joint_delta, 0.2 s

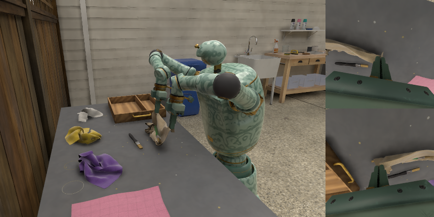R joints 140 32 -108 124 130 -89 113, 455 -107 121, 17 0 -99, 0 100 0, 2. L joints 138 36 -106 126 130 -93 114, 452 120 121, 17 0 -99, 1 100 0, 2. Torso joints 165. Base. Camera 821 1053 563, -31 -89 -33, -94 33 0

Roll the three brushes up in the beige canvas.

R476496490509488514504501 L475500490509487513501501 B500500500
